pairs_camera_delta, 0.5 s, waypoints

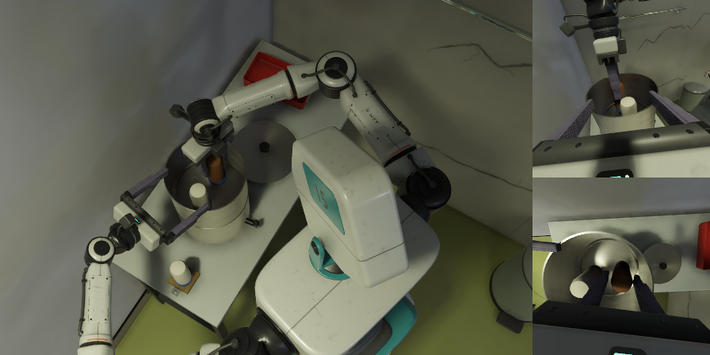R -136 -37 1574, 1 38 93, 67 -68 28, 57. L -203 33 1496, 63 -52 57, 74 62 -26, 128. Base. Camera 1696, -1 -38 -93

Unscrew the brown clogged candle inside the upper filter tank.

R: position x=-1 y=+0 z=+1 rotation rx=+0.6 ry=+23.1 rz=+57.1 | L: position x=+0 y=+7 z=+14 rotation rx=-1.6 ry=-1.2 rz=+0.6 grip=+1
